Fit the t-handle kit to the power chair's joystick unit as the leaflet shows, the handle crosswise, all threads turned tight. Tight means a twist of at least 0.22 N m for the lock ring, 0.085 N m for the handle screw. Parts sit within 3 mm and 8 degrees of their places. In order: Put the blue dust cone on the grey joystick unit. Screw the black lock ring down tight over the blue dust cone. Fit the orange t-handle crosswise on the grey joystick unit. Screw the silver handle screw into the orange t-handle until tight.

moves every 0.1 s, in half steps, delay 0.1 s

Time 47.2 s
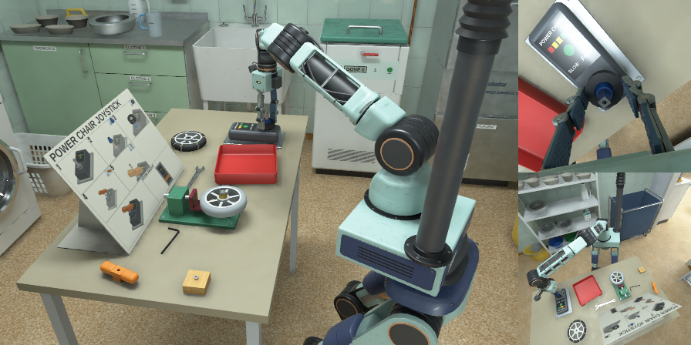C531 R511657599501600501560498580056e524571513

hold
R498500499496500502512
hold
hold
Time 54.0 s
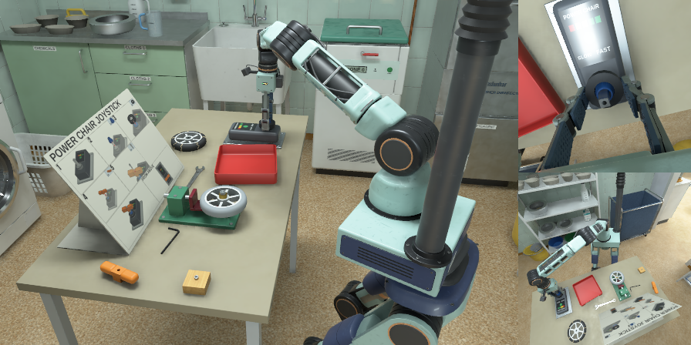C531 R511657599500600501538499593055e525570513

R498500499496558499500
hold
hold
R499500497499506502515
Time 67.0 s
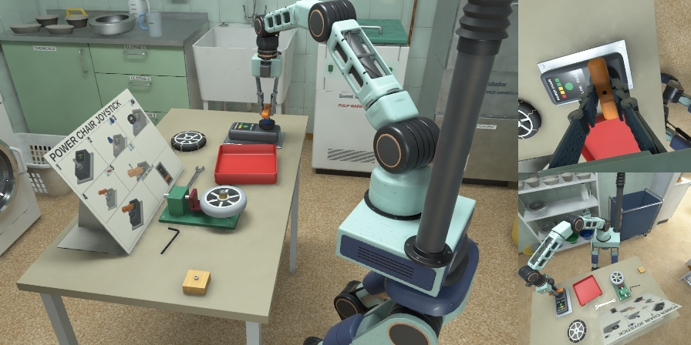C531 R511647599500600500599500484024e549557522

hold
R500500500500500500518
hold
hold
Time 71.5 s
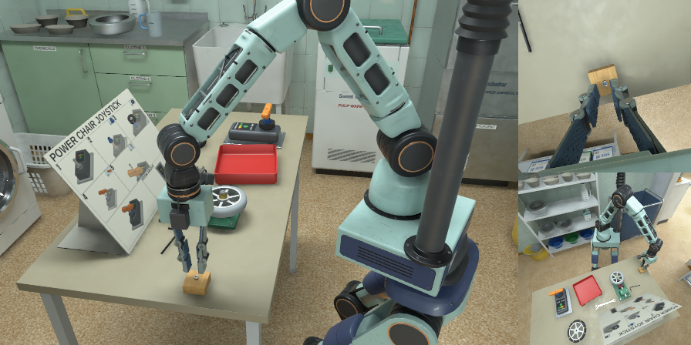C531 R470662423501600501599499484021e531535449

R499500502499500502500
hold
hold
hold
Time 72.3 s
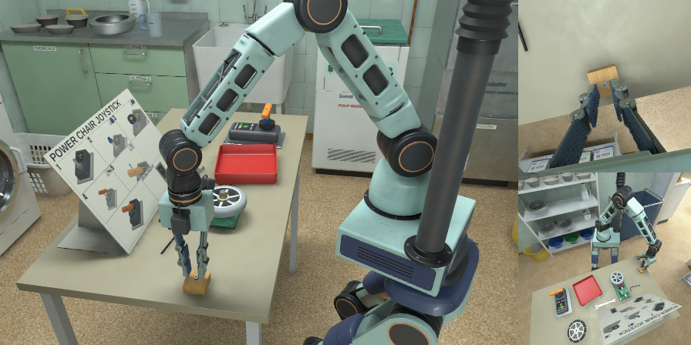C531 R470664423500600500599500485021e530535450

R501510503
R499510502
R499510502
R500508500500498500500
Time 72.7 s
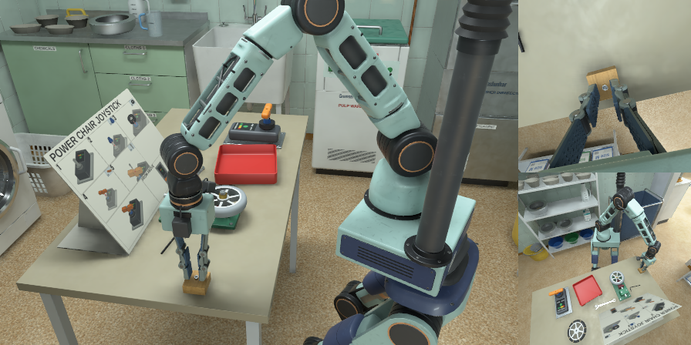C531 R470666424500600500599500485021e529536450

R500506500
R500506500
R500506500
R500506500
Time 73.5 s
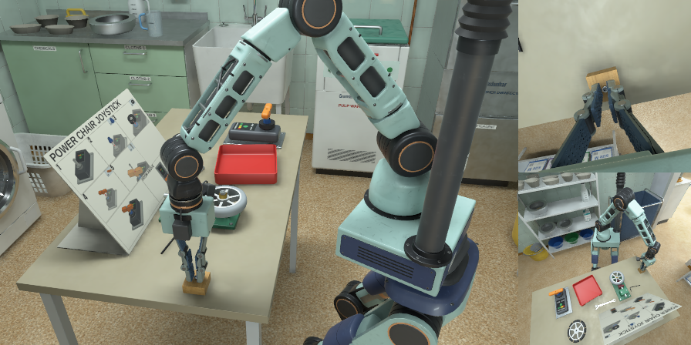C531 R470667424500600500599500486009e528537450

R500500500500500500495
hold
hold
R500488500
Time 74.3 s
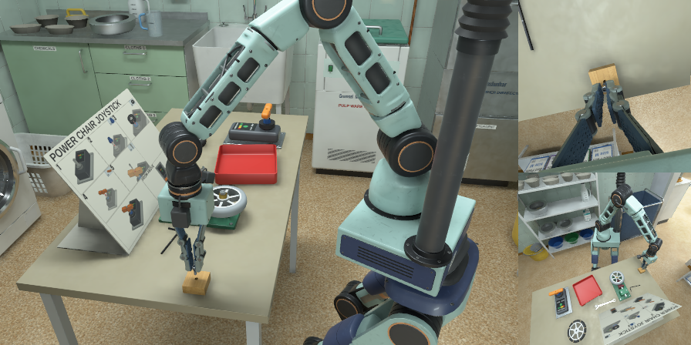C531 R470655424499600500599501486008e535532451

R502396511
R508410534
R513430562
R518456587
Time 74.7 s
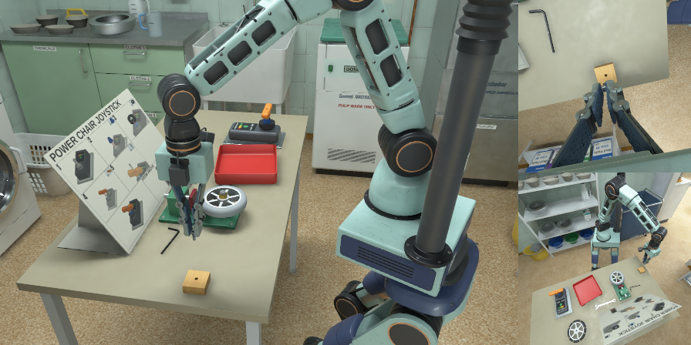C531 R472635431499600500599501486008e547525455

R521482600
R522498602
R521500604
R521500607
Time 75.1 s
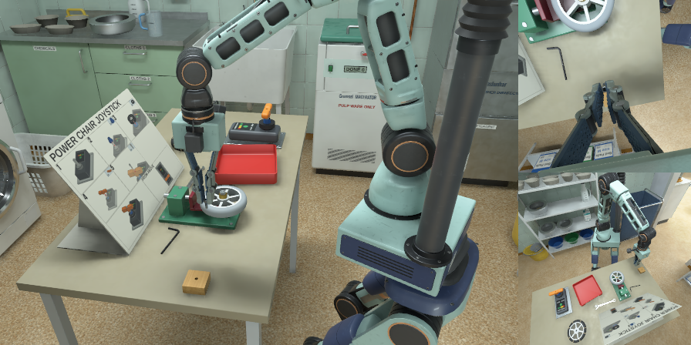C531 R477632453500600499599500486008e555522460

R522500605
R524502603
R522500605
R521500607
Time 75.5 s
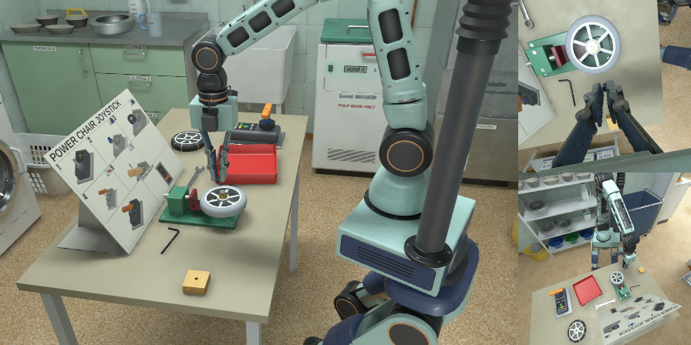C531 R482632476500600499599500486008e559521464

R522502605
R522502605
R522500605
R522498605
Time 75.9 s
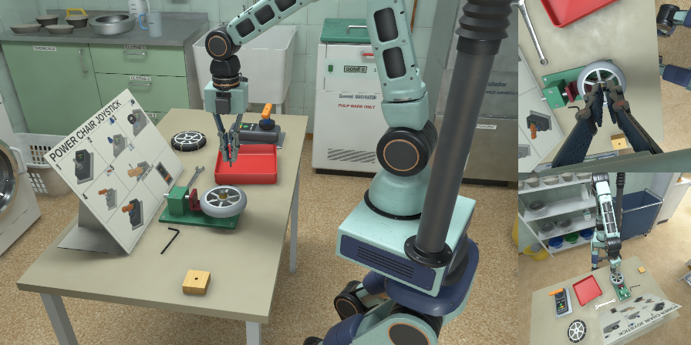C531 R488633499500600499599500486008e559522469

R522500602
R521500604
R521500607502500501500
R522500605
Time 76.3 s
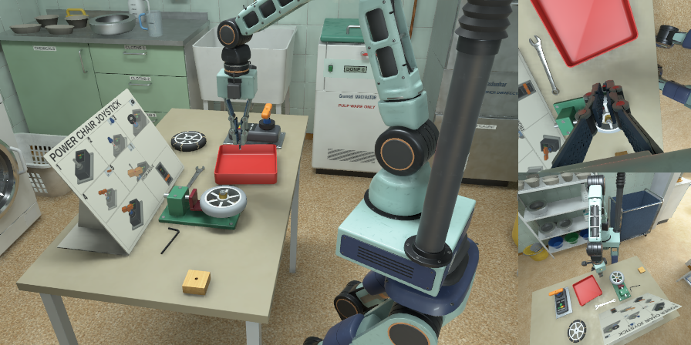C531 R493632522500600499599500486008e557524477

R524500603
R522500605
R522500605e483520542
R522500605
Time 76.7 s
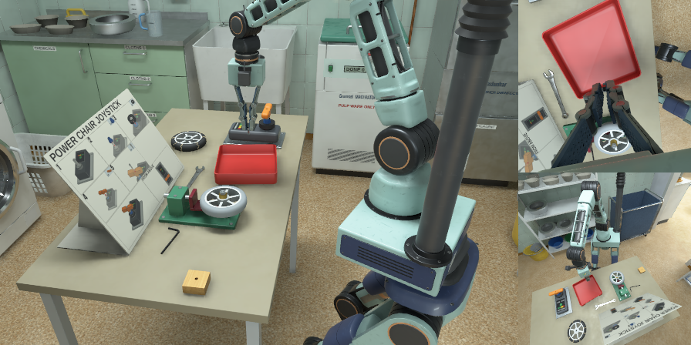C531 R498632545500600499599500486008e554528487

R521502604
R522502605
R524500603502500501500
R524500606
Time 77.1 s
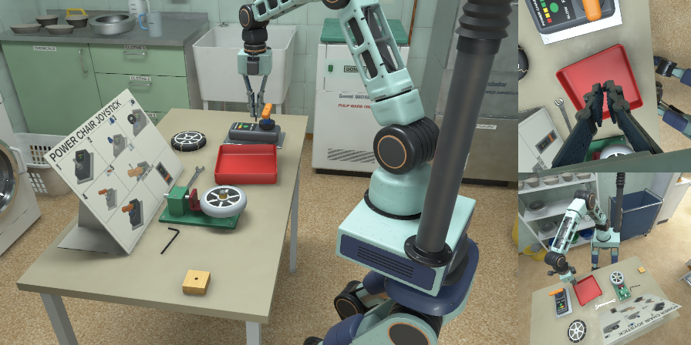C531 R504632568500600499599499486008e552536500

R522500605
R522502602
R523504598
R518512580
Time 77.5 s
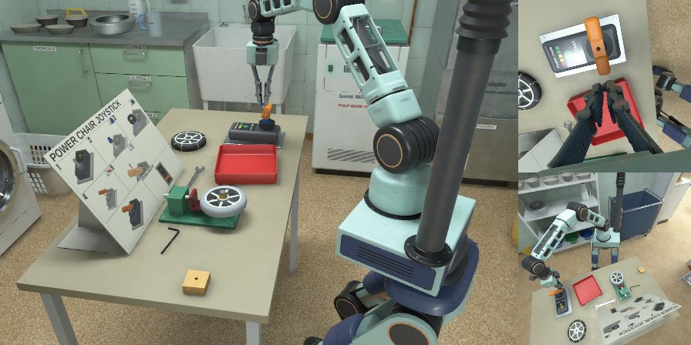C531 R509633590500600499599499486008e550548515

R510520553
R504518527
hold
R502500501502500501500
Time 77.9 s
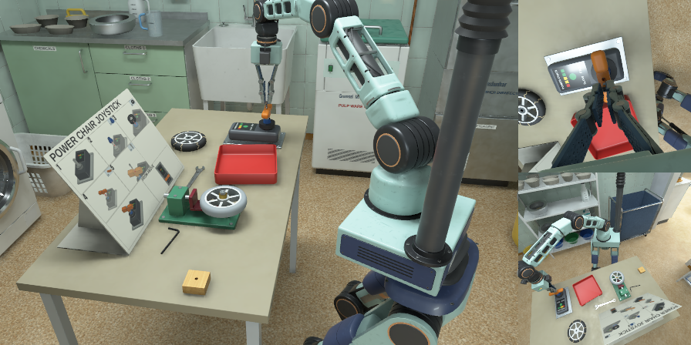C531 R511636598500600499599499486008e550555520

R500498500502500501500
hold
hold
R500502500
R501504503
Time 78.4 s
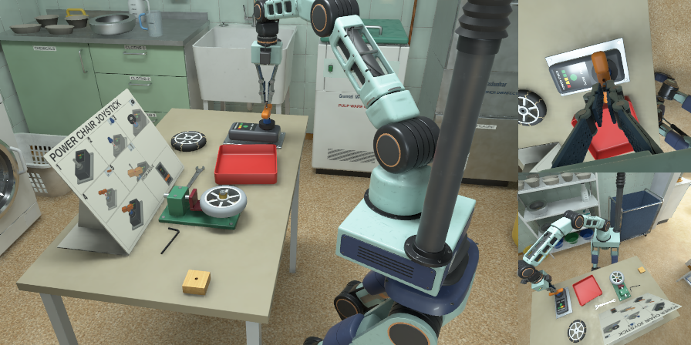C531 R511636598500600500599500486008e550554520

R501506506
R502506508
hold
R502504501
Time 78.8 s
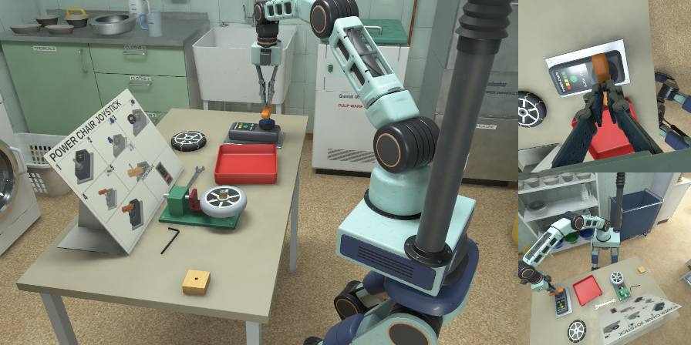C531 R511637599500600500599500486008e550556521

R500506500
R500508500
R500510500
R500510500
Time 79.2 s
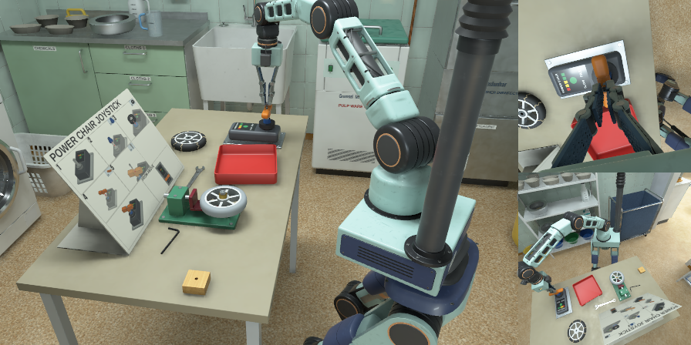C531 R511638599500600500599500486008e550556521

R500510500
R500510500
R500508500
R500504500
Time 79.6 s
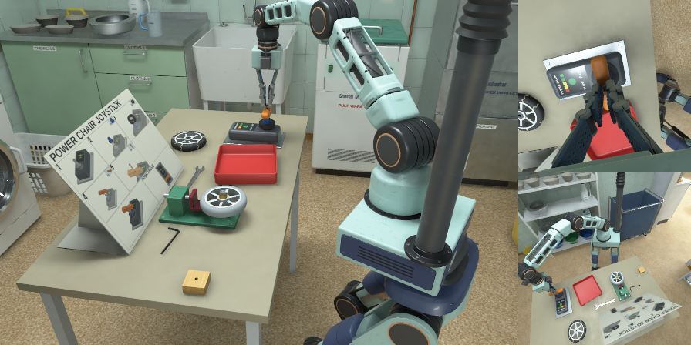C531 R511641599500600500599500486008e550556521

R500502500
R500502500
R500504500
hold
R500506500
R500500500
hold
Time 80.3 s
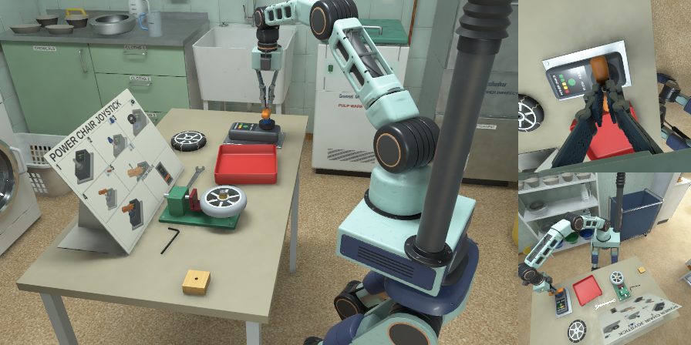C531 R511641599500600500599500486008e550556521

hold
hold
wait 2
R500500500500544500500
R500500500498590499500
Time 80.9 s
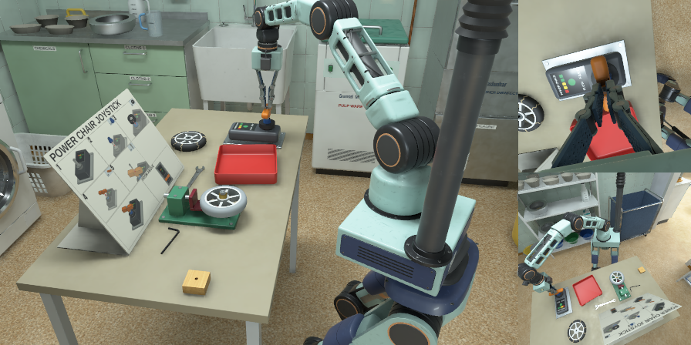C531 R511641599500600500596500474008e549556521

R500500500498606499500
R500500500498606499500
R500500500498606499500
R500500500498606499500
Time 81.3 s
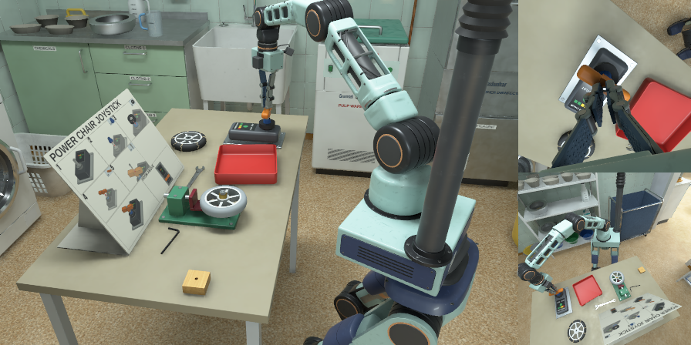C531 R511641599500600500548500412008e546556519

R500500500498606499500
R500500500498606499500
R500500500498606499500
R500500500498606499500
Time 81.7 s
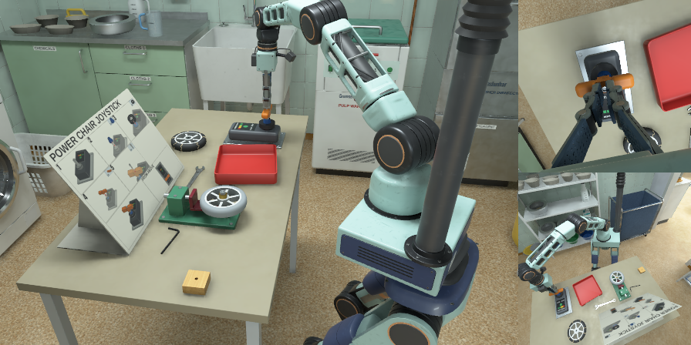C531 R511641599500600500470500405008e543557518

R500500500498606499500e478508492
R498500499498606499500
R498500499498606499500
R498500499498606499500
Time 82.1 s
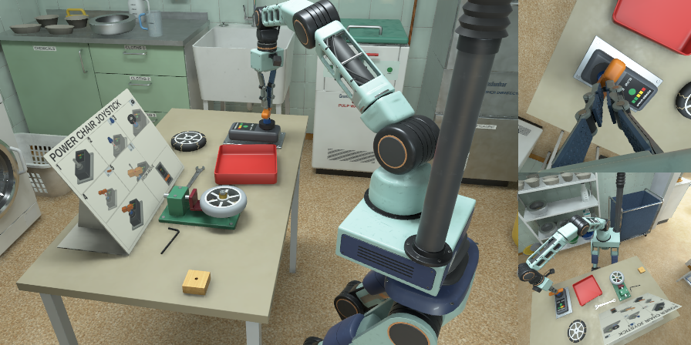C531 R511641599501600500411501455008e539559516

R498500499497606501500
R498500499497606501500
R498500499498606499500
R498500499498606499500e480512491
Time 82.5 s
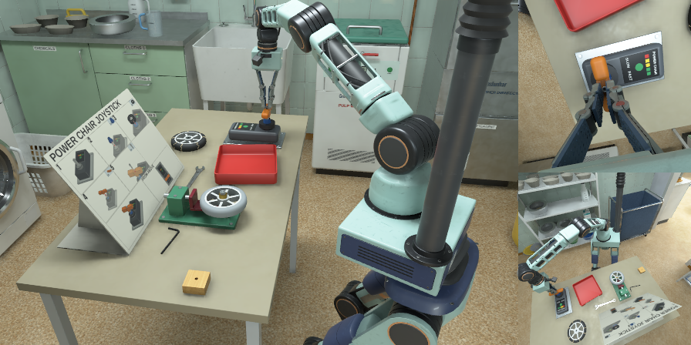C531 R511641599500600500406500534008e536560516

R498500499498606499500
R498500499498606499500
R498500499498606499500
R498500499498606499500
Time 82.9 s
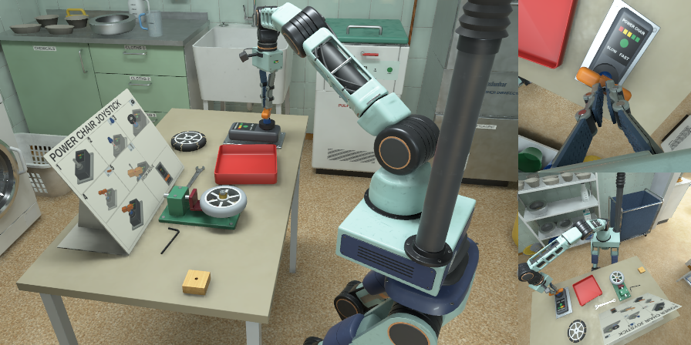C531 R511641599500600500458500591008e532563514

R498500499498608499500
R498500499498608499500
R497500501498606499500
R499500502498600499500e485516494
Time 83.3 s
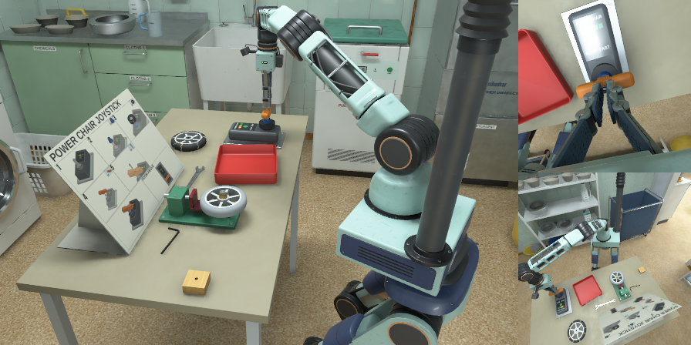C531 R511640599500600500537500593008e530565514

R499500502500562500500
R499500502500522500500
hold
hold
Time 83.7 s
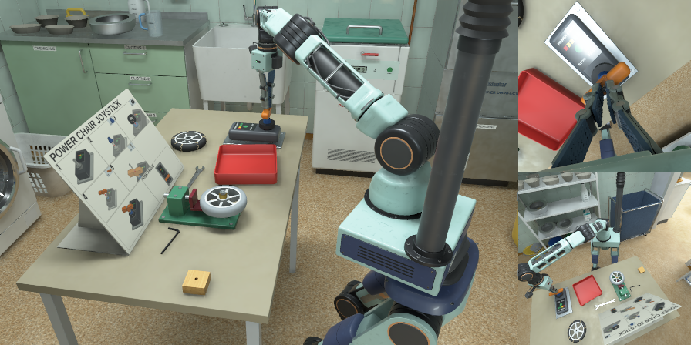C531 R511640599500600500562500579008e528566513

R499500502500500500510
R499500502500500500508
hold
hold
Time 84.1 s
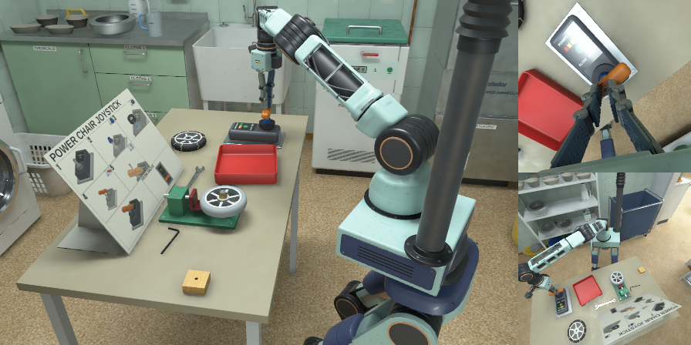C531 R510640599500600500562500579016e528567514

R503500499500492500500
R501500498502454501500
R500498500502414501500
R500498500502396501500
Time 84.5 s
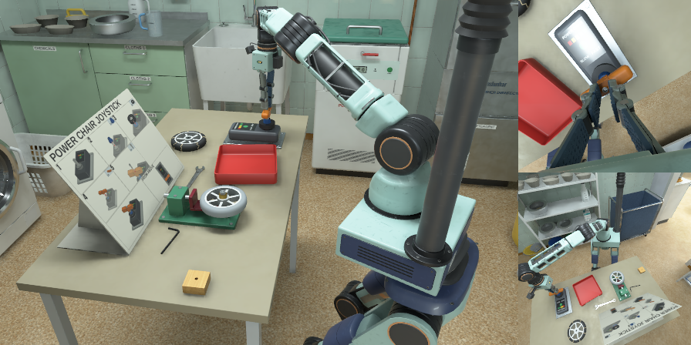C531 R511640599500600500533500595016e529565514

R500500500502394501500
R500500500502394501500
R502498501502394501500
R500500500502392501500
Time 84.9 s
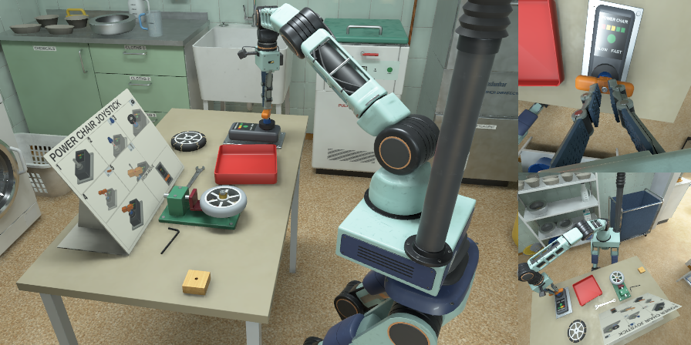C531 R511640599500600500455500589016e533562515

R500500500502392501500
R500500500502394501500e509494501
R500500500502394501500
R498500499502394501500
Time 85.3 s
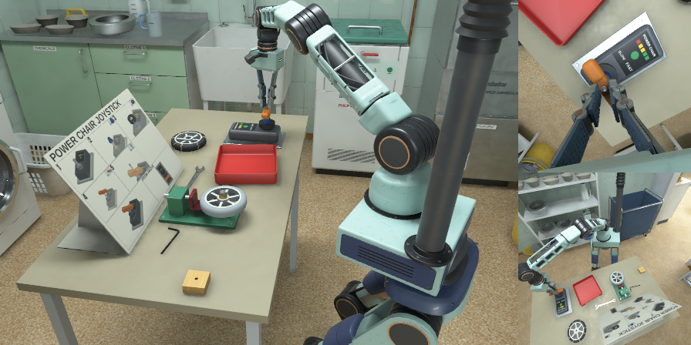C531 R511641599500600500404500529016e535561515

R500500500502394501500
R501500498502394501500
R500500500503392499500
R500500500503394499500
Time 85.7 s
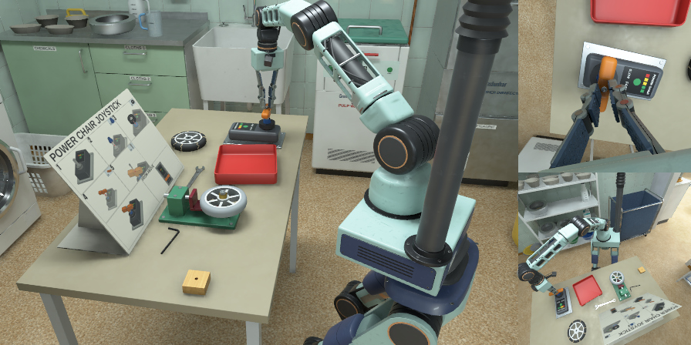C531 R511641599500600500413500451016e539558516

R500500500502394501500
R500500500502394501500
R500500500502394501500
R500500500500394500500
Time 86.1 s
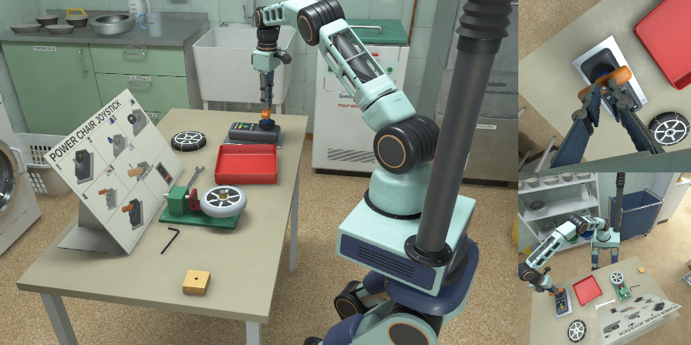C531 R511641599500600500475500403016e543557518

R500498500503394499500e510498507
R500500500502394501500
R498502499502394501500
R502502501502394501500
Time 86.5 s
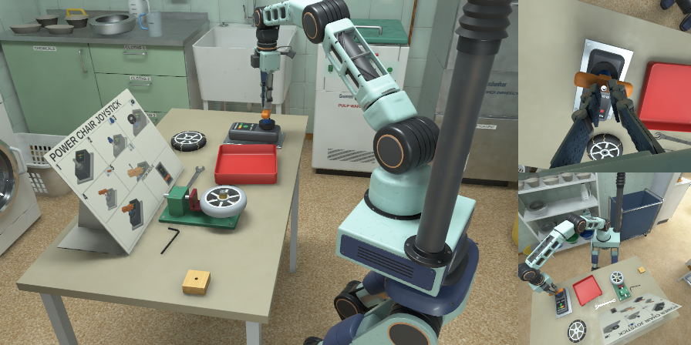C531 R511641599500600500553500415016e546557520

R500500500502394501500
R500500500502392501500
R500500500502400501500
R500500500502440501500
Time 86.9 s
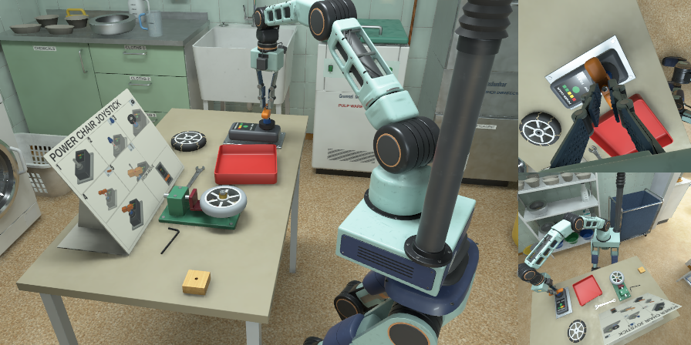C531 R511641599500600500597500477016e550556522

R500500500500480500500
hold
R500502500500500500484
R500500500
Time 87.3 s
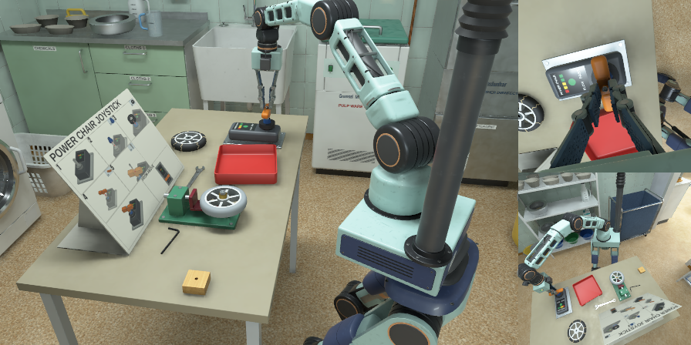C531 R511641599500600500599500487016e550556522

hold
hold
hold
hold
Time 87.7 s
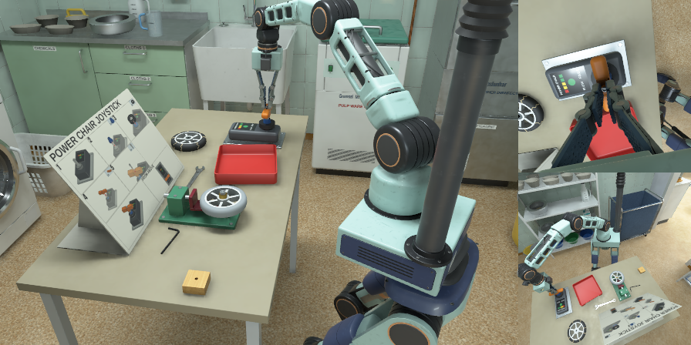C531 R511641599500600500599500487008e550556522

R498500499500508500500
R498500499500544500500
R498500499500584500500
R500500500498602499500e476502489
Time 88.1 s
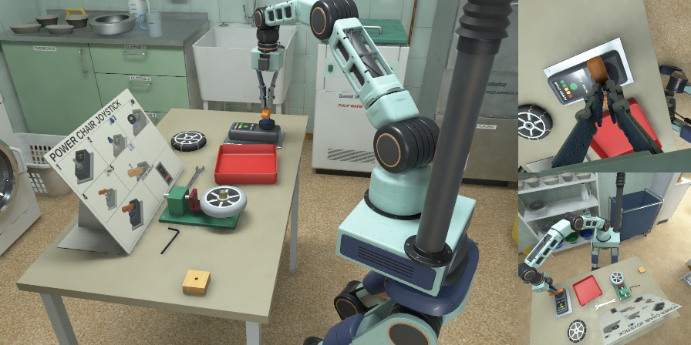C531 R511641599500600500589500455008e549556521

R500500500498606499500
R500500500498606499500
R500500500498606499500
R500500500498606499500
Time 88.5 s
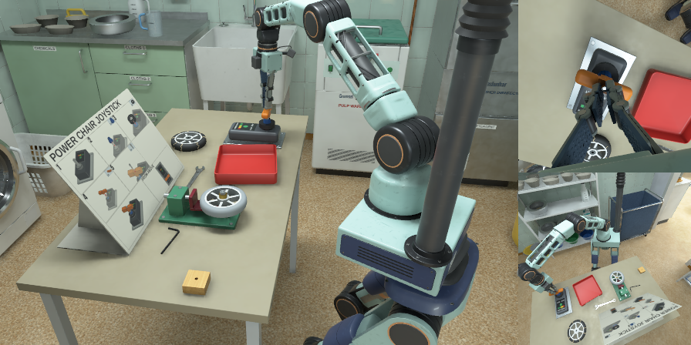C531 R511641599500600500530500405008e545556519

R500500500497606501500
R500500500497608501500
R500500500498606499500
R498500499498606499500
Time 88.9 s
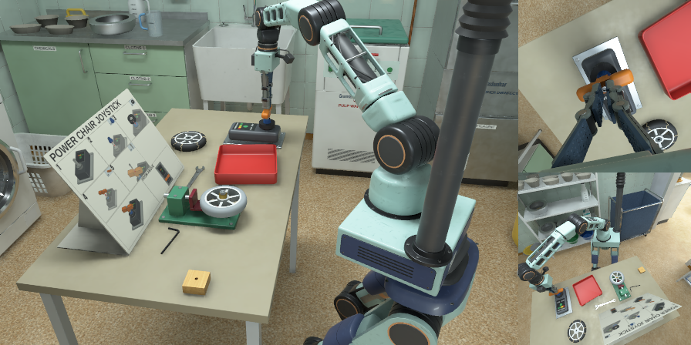C531 R511641599500600500452500412008e541557517

R500500500498606499500
R500500500498608499500
R500500500497606501500e480512494
R498500499497606501500
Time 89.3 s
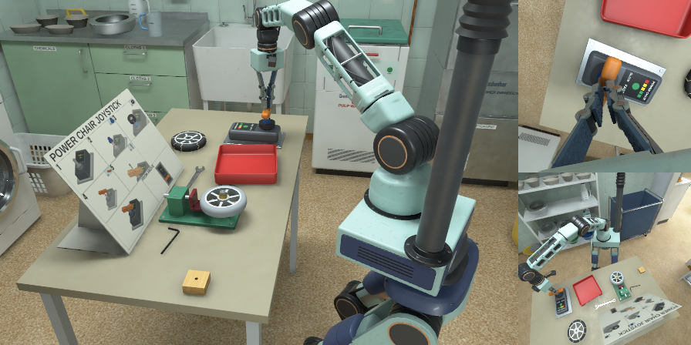C531 R511641599500600500403500474008e538559516

R498500499498606499500
R498500499498608499500
R498500499498606499500
R498500499498606499500
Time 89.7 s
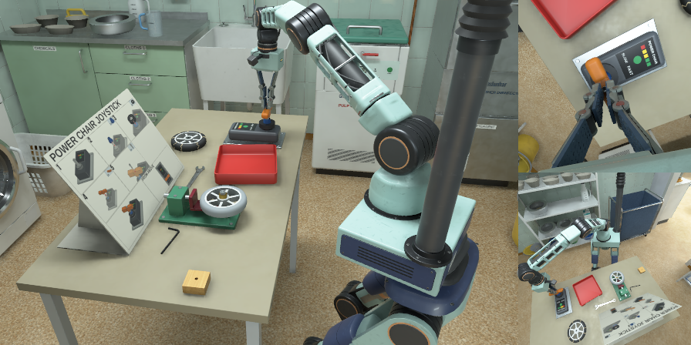C531 R511641599500600500415500552008e534561515

R498500499497606501500
R498500499497606501500
R498500499498606499500
R498500499498606499500e480514494
